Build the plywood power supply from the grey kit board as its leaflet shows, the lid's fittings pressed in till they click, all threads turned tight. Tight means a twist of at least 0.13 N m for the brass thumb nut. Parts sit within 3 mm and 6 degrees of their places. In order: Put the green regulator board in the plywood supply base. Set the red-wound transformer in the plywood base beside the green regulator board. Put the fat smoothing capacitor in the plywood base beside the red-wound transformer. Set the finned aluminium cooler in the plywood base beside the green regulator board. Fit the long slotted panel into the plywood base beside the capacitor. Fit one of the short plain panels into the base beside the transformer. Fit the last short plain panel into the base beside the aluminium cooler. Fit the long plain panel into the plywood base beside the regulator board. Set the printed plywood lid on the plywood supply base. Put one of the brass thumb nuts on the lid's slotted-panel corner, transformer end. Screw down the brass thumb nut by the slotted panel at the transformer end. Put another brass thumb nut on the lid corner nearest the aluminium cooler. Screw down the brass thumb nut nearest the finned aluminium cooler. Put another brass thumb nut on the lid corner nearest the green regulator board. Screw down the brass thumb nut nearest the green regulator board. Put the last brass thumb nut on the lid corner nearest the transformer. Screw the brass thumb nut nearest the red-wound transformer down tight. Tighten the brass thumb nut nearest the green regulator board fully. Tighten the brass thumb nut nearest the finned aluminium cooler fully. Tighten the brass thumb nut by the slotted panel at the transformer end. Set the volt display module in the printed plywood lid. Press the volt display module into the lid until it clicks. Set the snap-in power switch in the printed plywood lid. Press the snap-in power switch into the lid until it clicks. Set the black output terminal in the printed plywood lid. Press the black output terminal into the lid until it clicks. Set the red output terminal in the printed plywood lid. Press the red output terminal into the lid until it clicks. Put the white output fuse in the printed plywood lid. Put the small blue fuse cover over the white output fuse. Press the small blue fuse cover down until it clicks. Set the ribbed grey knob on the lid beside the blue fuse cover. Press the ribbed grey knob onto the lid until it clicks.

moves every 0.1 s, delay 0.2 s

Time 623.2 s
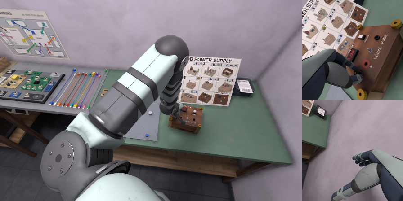C552 R631554207500600500568500573081t513490603i518589604m503590605r489590602e559502209 L534667358503600500442502419005t513474604i513449605m506462555r492464548e510551325 E543552

Lm500501504r500501504
Li500498500m500500503r500501505
L499495499m499499503r500501505
L499491500t499501500m499500504r500501504
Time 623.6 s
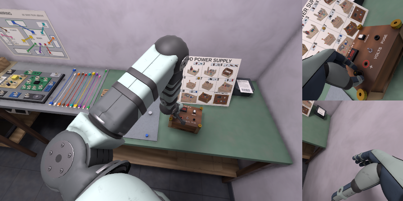C552 R631554207500600500568500573081t513490603i518589604m503590605r489590602e559502209 L534667358503600500442502419010t513476604i513445605m506463557r492465550e510551325 E543552

L500488501500500501500m500501503
L501488503m500501503
L504492508500500502500
L506497511
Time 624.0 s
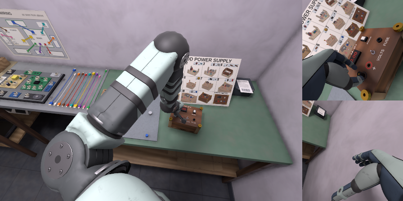C552 R631553207500600500568500573081t513490603i518589604m503590605r489590602e559502209 L534663358502600500442501419010t513477604i513444605m505463561r492466555e509549324 E543552

L505501508500500501500m500500501
L501502503
L499503500
L498503499
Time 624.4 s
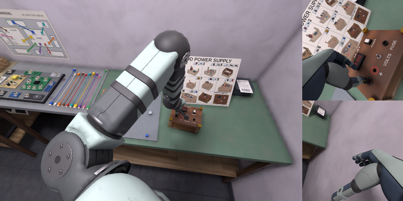C552 R631554207500600500568500573081t513490603i518589604m503590605r489590602e559502209 L536663361500600500442500419010t512477604i513444605m505463562r492466555e509548323 E543552

L498505498
L498507497
L497509497
L496512497
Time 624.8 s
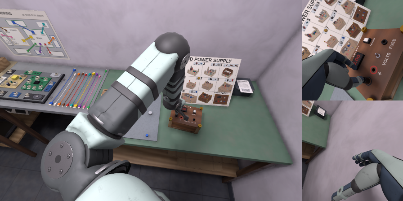C552 R631554207500600500568500573081t513490603i518589604m503590605r489590602e559502209 L536664361500600500442500419010t512477604i513444605m505464562r492466555e510549324 E543552

L496514497
L496515497
Lt502504502
Lt502506503
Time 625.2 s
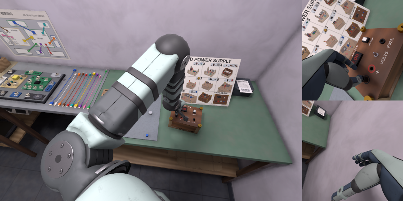C552 R631554208500600501568500573081t513490603i518589604m503590605r489590602e560503211 L536665362500600501442501419007t512473603i513444605m505464562r492466555e510550325 E543552

Lt502507503
Lt502508503
Lt502510503i500499500
L498513499t503511503
L498511500t503512503
L499504501t503512503
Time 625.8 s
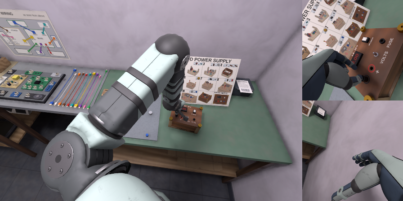C552 R631554208500600501568500573081t513490603i518589604m503590605r489590602e560503211 L536665362500600500442501419007t512473603i513444605m505464562r492466555e510550326 E543552

L498496501t503512503
L492489500t502511502
L481483499t500505500
L462485497t498495499
